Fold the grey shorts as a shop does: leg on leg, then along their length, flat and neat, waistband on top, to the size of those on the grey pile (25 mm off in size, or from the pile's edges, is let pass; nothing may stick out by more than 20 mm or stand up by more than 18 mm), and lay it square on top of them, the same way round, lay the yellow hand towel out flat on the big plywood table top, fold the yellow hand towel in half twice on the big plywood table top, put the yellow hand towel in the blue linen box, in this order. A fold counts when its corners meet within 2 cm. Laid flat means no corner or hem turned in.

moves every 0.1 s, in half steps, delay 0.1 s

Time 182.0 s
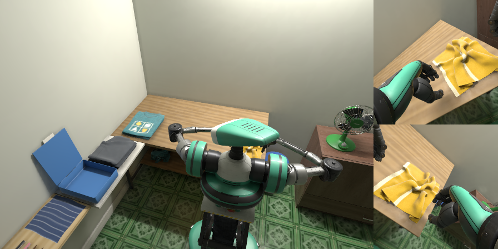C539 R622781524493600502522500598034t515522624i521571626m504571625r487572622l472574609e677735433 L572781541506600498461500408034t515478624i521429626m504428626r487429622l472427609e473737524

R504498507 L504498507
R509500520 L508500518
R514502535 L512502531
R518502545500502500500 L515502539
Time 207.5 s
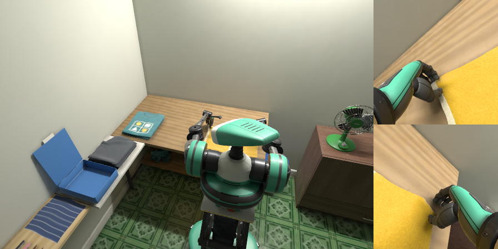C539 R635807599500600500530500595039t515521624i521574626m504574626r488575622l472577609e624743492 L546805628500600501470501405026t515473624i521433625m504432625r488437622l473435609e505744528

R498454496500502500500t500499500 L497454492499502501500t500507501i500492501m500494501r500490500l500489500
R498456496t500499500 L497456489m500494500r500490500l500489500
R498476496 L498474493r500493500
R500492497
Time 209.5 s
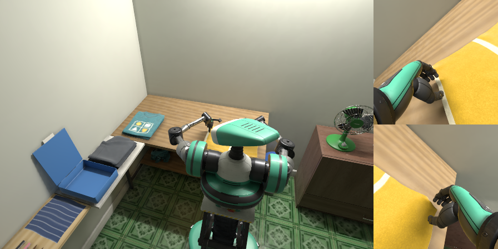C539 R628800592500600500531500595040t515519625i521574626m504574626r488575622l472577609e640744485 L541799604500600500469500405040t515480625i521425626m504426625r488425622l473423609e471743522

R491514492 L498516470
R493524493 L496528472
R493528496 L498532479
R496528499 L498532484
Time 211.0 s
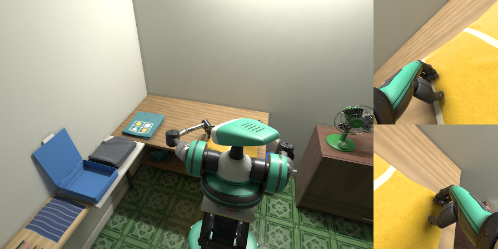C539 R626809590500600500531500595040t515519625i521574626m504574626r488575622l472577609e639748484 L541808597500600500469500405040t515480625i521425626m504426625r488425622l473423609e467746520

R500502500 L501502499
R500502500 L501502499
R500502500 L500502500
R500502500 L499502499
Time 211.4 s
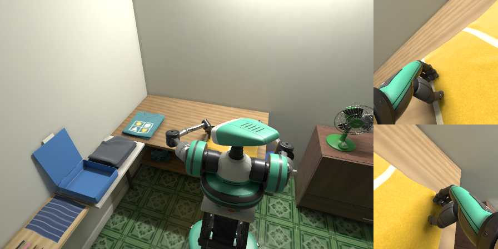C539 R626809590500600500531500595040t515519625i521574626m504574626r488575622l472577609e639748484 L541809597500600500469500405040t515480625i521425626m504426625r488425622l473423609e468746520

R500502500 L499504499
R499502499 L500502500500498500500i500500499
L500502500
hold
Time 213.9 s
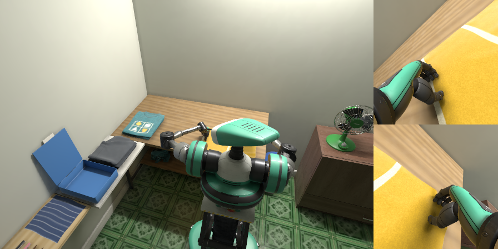C539 R618810584500600500531500595040t515519625i521574626m504574625r488575622l472577609e642750481 L532809590500600500470500405040t515481624i521426625m504426625r488425622l473423609e459745515

R490502493 L488502492
R490502493 L488502492
R490502493 L490502493
R490502493i500500499 L490502493
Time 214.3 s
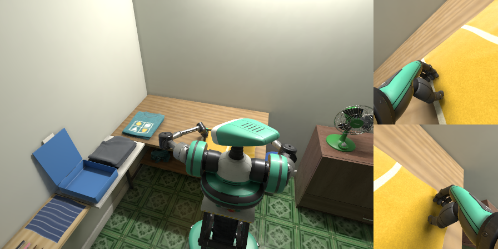C539 R615810582500600500531500595040t515519625i521574626m504574625r488575622l472577609e643750481 L530809589500600500470500405040t515480625i521426626m504425626r488425622l473423609e456744513

R490502493m500499500 L490502493
L493502496i500501499m500501500
Ri500500501 Lt499501499
hold
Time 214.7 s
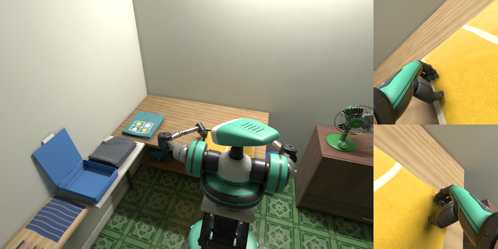C539 R614810581500600500531500595040t515519625i521574625m504574625r488575622l472577609e643751480 L529809588500600500470500405039t515481624i521426625m504426625r488425622l473423609e455744512

Rm499499500
R500498500 Li499500500
R500494500
R500488500
R499476499
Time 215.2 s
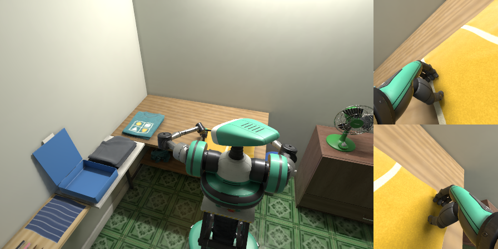C539 R614809581500600500531500595040t515519625i521574626m503573625r488575622l472577609e643750480 L529809588500600500470500405040t515481624i520426625m504426625r488425622l473423609e455744512

R499466499m501501500 Lt500500501
R497460500500498500500 Lm499500500
R497456500
R497458500 Li501500501
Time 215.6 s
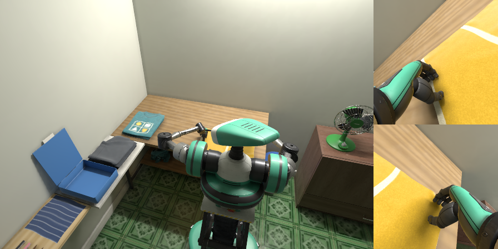C539 R614801581500600500530500595040t515519625i521574626m504574625r488575622l472577609e645747480 L529809588500600500470500405040t515481625i520426625m504426625r488425622l473423609e455744512

R497464500
R499472501
R499480501 Li500499500
R500488500 Lt500500499
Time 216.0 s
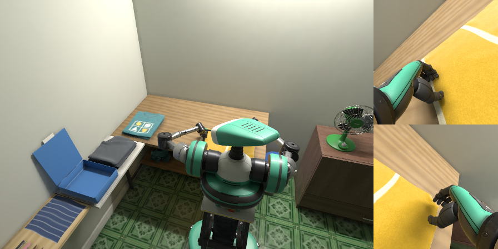C539 R613795581500600500530500595040t515519625i521574626m504574625r488575622l472577609e645745481 L529809588500600500470500405040t515481625i521426626m503426625r488425622l473423609e455744512

Lm501500500
R500500500
L500502500
Lt500500501
hold
Lm500499501
hold
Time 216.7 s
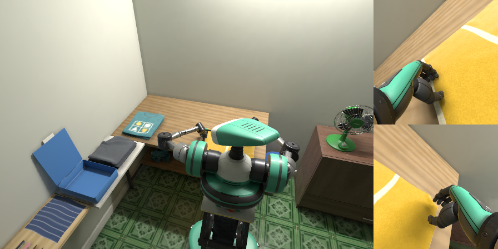C539 R613794581500600500530500595040t515519625i521574626m504574625r488575622l472577609e646745481 L529809588500600500470500405039t515481625i521426626m504426625r488425622l473423609e455744512

hold
R499500501 Li500499499
hold
Lt500500499
Li500499500
hold
R501500501500502500500t500495500i500505500m500505500r500505500l500505500 L500500500m500498500
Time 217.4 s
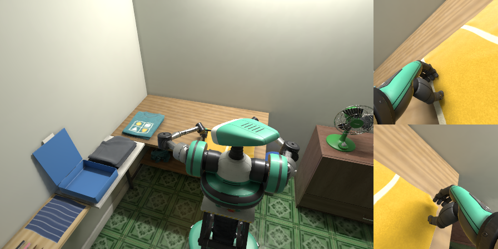C539 R613795581500600500530500595040t515519625i521574626m504574625r488575622l472577609e645745481 L528809588500600500470500405040t515481624i521425625m504426625r488425622l473423609e455744512

R503500503499504501500 L500498500
R506500503499508501500 L500492500t500500501i500500501
R509500505499512501500 L501486499m499499500
R510498507499514501500 L503482500
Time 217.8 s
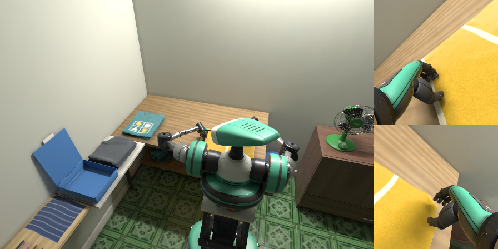C539 R614795582499600499534501594049t515515625i521579626m504579625r488580622l472582609e644745482 L528809588500600500470500405041t515481624i521425625m504425625r488425622l473423609e455744512

R514498508499518501500 L504478498i500501500m500501500
R517500508497520500500 L504476496
R514500508497520500500 L504478496
R513500510499520501500e482490513 L504480496
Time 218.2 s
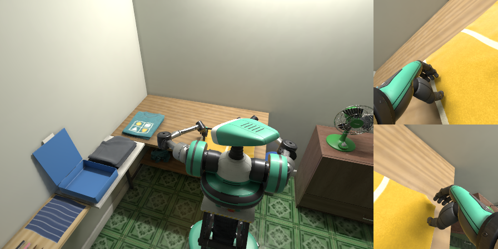C539 R617795584498600497546503589050t515514625i521579626m504579625r488580622l472582609e641744484 L529804587500600500470500405040t515481625i521426626m504425625r488425622l473423609e454742512

R512500508499520501500e482488513 L506482494
R512500508497520500500e479492513 L507482493
R510500507496522502500 L510486493500502500500
R510500507497520503500 L508492494
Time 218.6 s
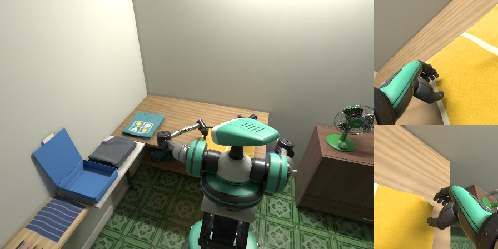C539 R619795585497600496559505581050t515514625i521579626m504579625r488580622l472582609e636743487 L531800586500600500470500405040t515481625i521426626m504425625r488425622l473423609e454742512

R509500508499518501500 L510494493
R510502507497512500500 L514498488
R506502506 L521498484
R506502506499502501500 L529500481
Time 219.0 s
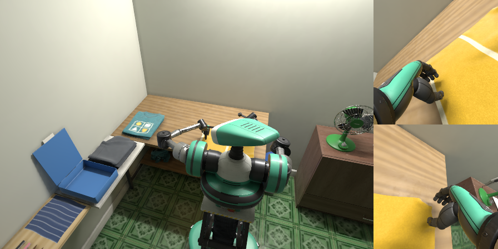C539 R621795587495600494568508573050t515514625i521579626m504579625r488580622l472582609e632742489 L533800584500600500469500405040t515481625i521426626m504425625r488425622l473423609e455742513

R507502507 L539500476
R507504507499500501500 L547500470
R507504507 L553500467
R506504506499500501500 L558498464e532504519
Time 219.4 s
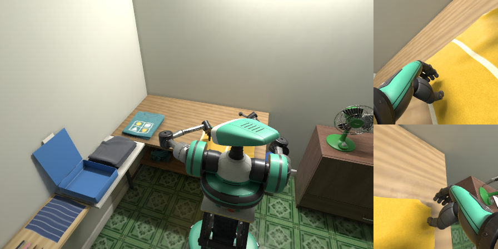C539 R623796588494600493568509573050t515514625i521579626m504579625r488580622l472582609e630742490 L542800579500600500469500405040t515481625i521426626m504425625r488425622l473423609e459744515

R506506506497500503500 L560498463
R506506506 L563498463
R504506504499500501500 L564500462
R504508504 L563500463
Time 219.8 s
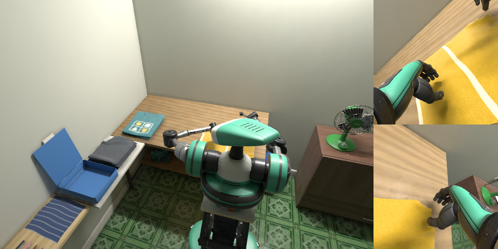C539 R624797590492599491568512573050t515514625i521579626m504579625r488580622l472582609e627741491 L555799571500600500469500405040t515481625i521426626m504425625r488425622l473423609e467746519

R504510504499500501500 L560500463
R503510503 L554500466
R501510501499500501500 L550500470e541504514
R500516500 L543506475e539502512
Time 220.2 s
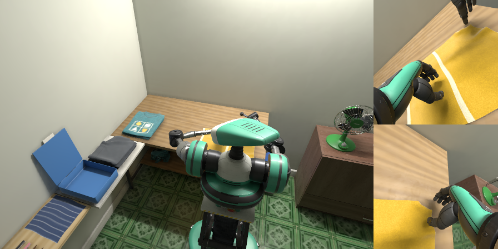C539 R625800590491599490568513573050t515514625i521579626m504579625r488580622l472582609e624741492 L567800564500600500469500405040t515481625i521426626m504425625r488425622l473423609e476748523

R500522500499500501500 L538514478
R499526499 L531524482
R496528496 L522534485
R497526497 L515536490
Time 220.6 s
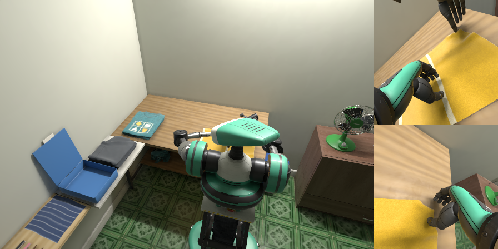C539 R624805590490599489567514572050t515514625i521579626m504579625r488580622l472582609e621743492 L575803560500600500469500405040t515481625i521426626m504425625r488425622l473423609e482751523

R499520499 L513528493
R499512499 L507516496
L503506497
R499500499
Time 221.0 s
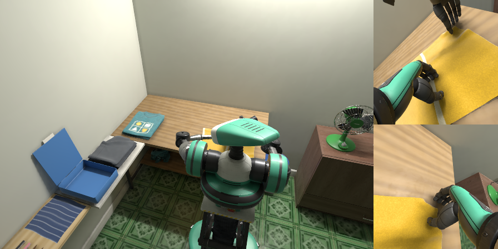C539 R624808590490599490567514572050t515514625i521579626m504579625r488580622l472582609e620744492 L577809559500600500469500405040t515481625i521426626m504425625r488425622l473423609e484753523

hold
hold
L500500500
L499502499
L499504499
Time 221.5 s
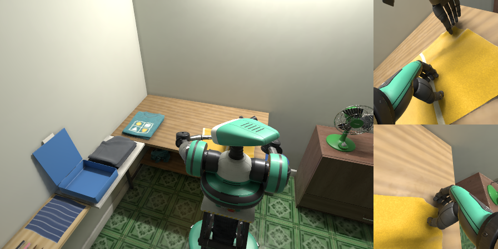C539 R624808590490599490567514573050t515514625i521579626m504579625r488580622l472582609e620744492 L577809559500600500469500405040t515481625i521426626m504425625r488425622l473423609e484753523

hold
L500504500
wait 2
Lt500500499
hold
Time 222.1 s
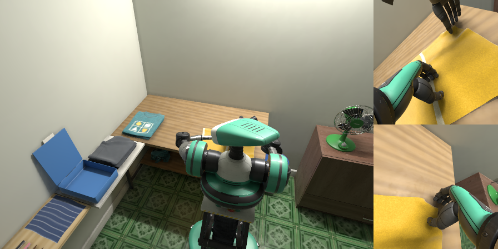C539 R624808590490599490567514572050t515514625i521579626m504579625r488580622l472582609e620744492 L577809559500600500469500405040t515481624i521426625m504426625r488425622l473423609e484753523

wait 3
R499500499
R497502497
R497504494 Lt500500501
R494504492 L500504500
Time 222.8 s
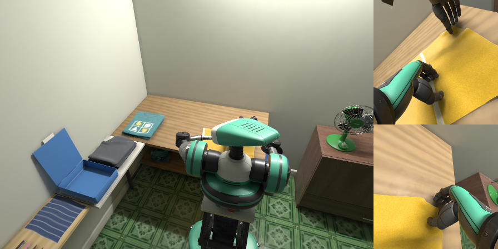C539 R624809590490599490567514572050t515514625i521579626m504579625r488580622l472582609e621745492 L577809559500600500469500405040t515481624i521426625m504426625r488425622l473423609e484753523

R491502489
R488502489 Lt500499500
R487500488 L499502499
R488498486 Li500499500
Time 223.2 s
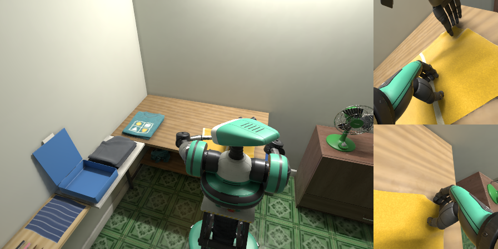C539 R621809587490599490567514573050t515514625i521579626m504579625r488580622l472582609e626747490 L577809559500600500469500405040t515481625i521426625m504426625r488425622l473423609e484753523

R488496486
R490494488 L500504500
R488492489
R490488490
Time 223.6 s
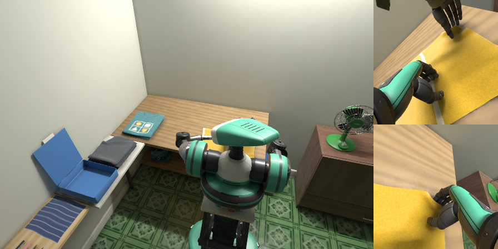C539 R619808584490599490567514573050t515514625i521579626m504579625r488580622l472582609e630748488 L577809559500600500469500405040t515481625i521426625m504426625r488425622l473423609e484753523

R490490490500500500500
R490490490 L499502499i499499500
R491494489
R491496492 L500504500
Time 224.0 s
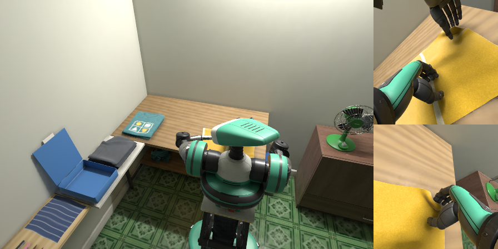C539 R617806582491599490567514572050t515514625i521579626m504579625r488580622l472582609e633748487 L577809559500600500469500405040t515480625i521425625m504426625r488425622l473423609e484753523

R493498493e508494500
R496498496 Li500499500
L499502499
Li501499500
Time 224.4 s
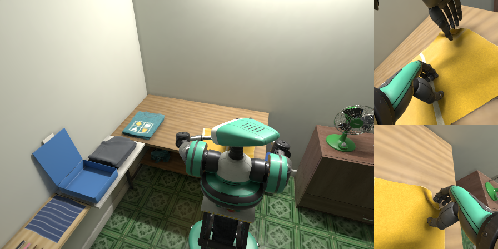C539 R616806581491599490567514573050t515514625i521579626m504579625r488580622l472582609e634747487 L577809559500600500469500405040t515480625i520425625m504426625r488425622l473423609e484754523

Li501500500
Lt500501499
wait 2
R499498499 L500504500
R496498496
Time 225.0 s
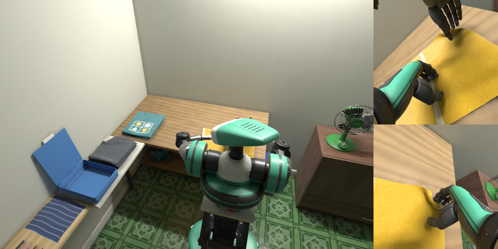C539 R616806581490599490567514573050t515514625i521579626m504579625r488580622l472582609e634747487 L577809559500600500469500405040t515481624i521425625m504426625r488425622l473423609e484754523

R494498494 Lt500500501
R493498493
R491498492
R491500492500498500500 Lm500499501
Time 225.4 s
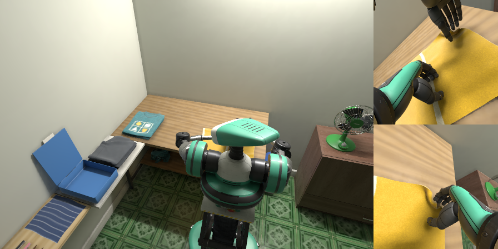C539 R614805579490599490567514573050t515514625i521579626m504579625r488580622l472582609e635747486 L577809559500600500469500405040t515481624i521426625m504426625r488425622l473423609e484754523

R491502492 Li500500501
R494504492
R496504496
R497504497
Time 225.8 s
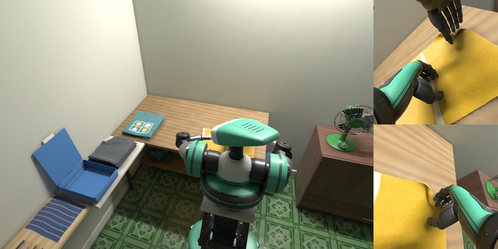C539 R613806578491599490567514573050t515514625i521579626m504579625r488580622l472582609e636748486 L577809559500600500469501405040t515481624i521426626m504426626r488425622l473423609e484754523

hold
L499502499
hold
L500504500i500500499
Lt499500500m500499500
hold
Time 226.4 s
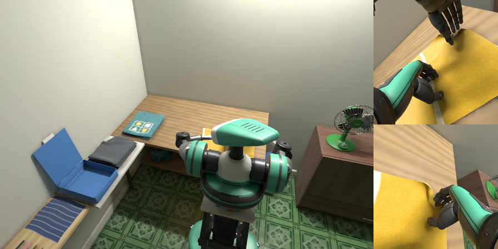C539 R613806578491599490567514573050t515514625i521579626m504579625r488580622l472582609e636748485 L577809559500600500469500405040t515481625i521426625m504426626r488425622l473423609e484754523

R500502500
hold
R499502499
R499502499
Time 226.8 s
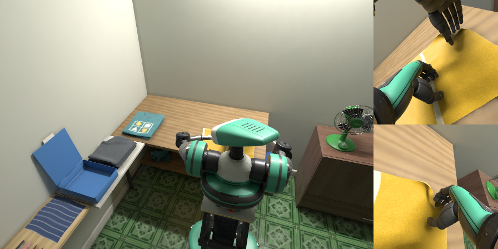C539 R612807577490599490567514573050t515514625i521579626m504579625r488580622l472582609e636748485 L577809559500600500469500405040t515481624i521426625m504426625r488425622l473423609e484754523

hold
R500502500
R500504500 Lt500499500i500500501
Lm499498500
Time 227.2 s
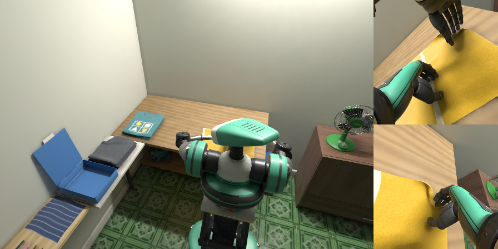C539 R612807577491599490567514573050t515514625i521579626m504579625r488580622l472582609e636749485 L577809559500600500469500405040t515481624i521426625m504426625r488425622l473423609e484754523

R500502500
R500502500
Lm500499500
Ri500500499 Lt501500500
hold
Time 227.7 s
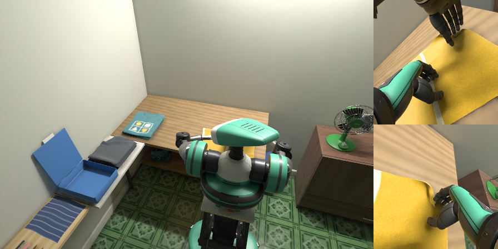C539 R612808577491599490567514573050t515514625i521579625m504579625r488580622l472582609e636749485 L577809559500600500469500405040t515481624i521426626m504425625r488425622l473423609e484754523

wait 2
Li500500499
R500502500
Lm501500501
R500502500i500500501
R500502500
R500504500
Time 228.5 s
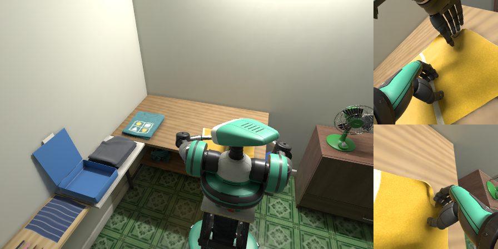C539 R612808577491599490567514573050t515514625i521579626m504579625r488580622l472582609e636749485 L577809559500600500469500405040t515481625i521426625m504425626r488425622l473423609e484754523

hold
R503502503499500499500 Li500500501
R507502504496498496500
R510502507496496496500
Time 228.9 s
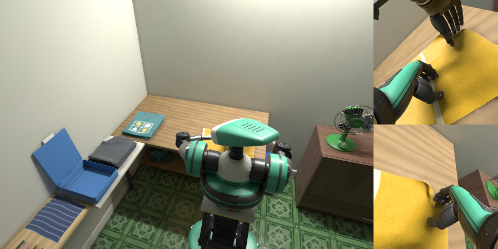C539 R613808578492599489567514573050t515514625i521578626m504579625r488580622l472582609e635749486 L577809559500600500469500405040t515481624i521426626m504425626r488425622l473423609e484754523

R510502507496496496500i500502500
R510502507496496496500
R509502505496496496500i499503500 Lt500500499m499500500
R510502507496496496500
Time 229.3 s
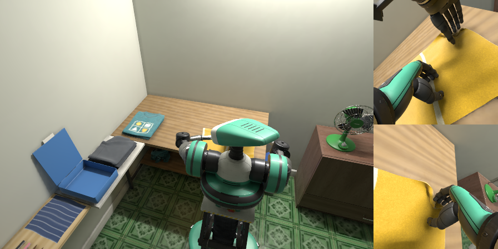C539 R615808579495599486565514575049t515514625i521577625m504579625r488580622l472582609e633748487 L577809559500600500469501405040t515481624i521426626m504425626r488425622l473423609e484754523

R510502507496496496500i500504500 Lt499500500
R510502507
R511502505i500505500 Lm500500499
R511502505 Li500500499
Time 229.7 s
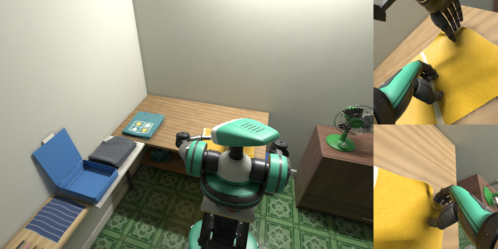C539 R617808580498599484563514576050t515514625i521578625m504579625r488580622l472582609e631747488 L577809559500600500469501405040t515481624i521426626m504426625r488425622l473423609e484754523

R511504505
R510502507i500504500
R510502507i501503500
R510502507 Lm500500501
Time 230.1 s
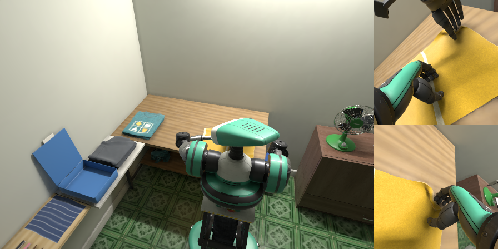C539 R619809581498599484564514576051t515514625i521581625m504579625r488580622l472582609e630747488 L577810559500600500469500405040t515481624i521426625m504425625r488425622l473423609e484754523

R509502505 Li500500501
R509500505 L499504499m501500501
R509500505i500498500
R509502505i500497500 Lt501500500
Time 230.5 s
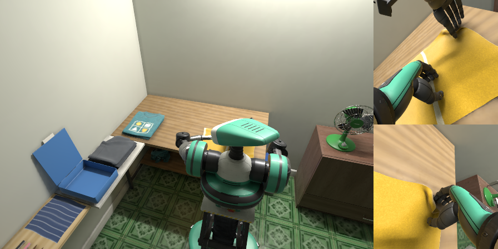C539 R621809583498599484564514576052t515514625i521582625m504579625r488580622l472582609e629747489 L577809559500600500469501405040t515481624i521426626m504426625r488425622l473423609e484754523

R509502505 L500504500
R510502507
R509502505
R509502505
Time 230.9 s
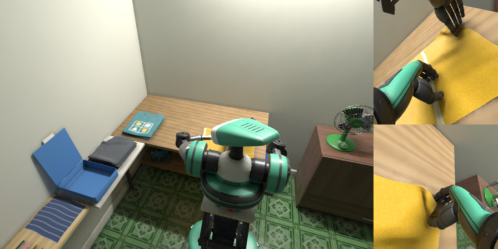C539 R623810584498599484564514576050t515514625i521580625m504579625r488580622l472582609e628747489 L577809559500600500469501405040t515481624i521426626m505426625r488425622l473423609e484754523

R509502505 Lm499500500
R509502505
R509504505
R510504507 Lm500499500
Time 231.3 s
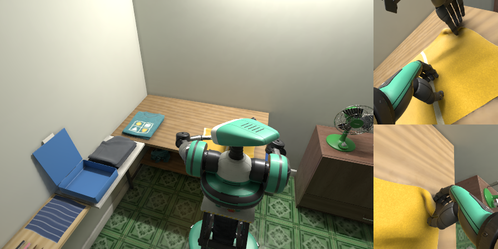C539 R625810585498599484563514576050t515514625i521578625m504579625r488580622l472582609e626746490 L577809559500600500469501405039t515481624i521426626m504426625r488425622l473423609e484754523

R510504507i499502501
R511504505 Lt500500501
R511504505i500504501 Li501499499
R511504505i500505501
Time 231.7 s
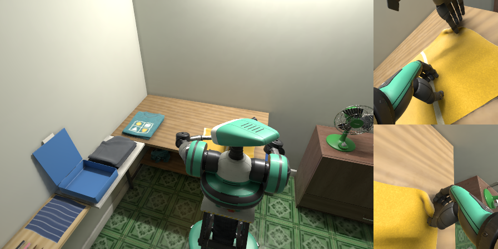C539 R627810586498599484563514576049t515514625i521576625m504579625r488580622l472582609e624746491 L577809559500600500469501405039t515480625i521426625m504426625r488425622l473423609e484754523

R510504504i500506500 Lt500501500
Ri500507500
R504504501 Li500500501
Ri500506500
